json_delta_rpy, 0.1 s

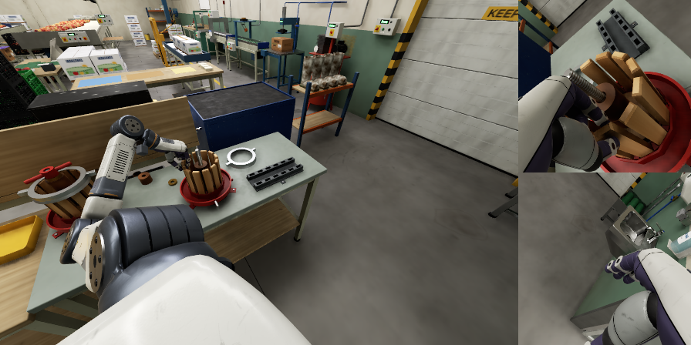R 491 -426 548, 0 0 -100, 100 0 0, 96, tips 15 -12 123, 21 106 124, 4 106 125, -13 107 122, -28 104 102. L 229 672 180, 4 -2 -100, -99 16 -5, 1, tips 16 -35 124, 16 -57 125, 7 -45 63, -10 -43 56, -22 -42 51. Head 50 43. Camera 104 63 649, 48 56 -68, 76 -65 0

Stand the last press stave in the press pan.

{"left": {"position": {"x": -0.2, "y": 0.3, "z": -2.0}, "rotation": {"roll": 0.0, "pitch": -0.3, "yaw": 0.0}, "grip": 0.00}}
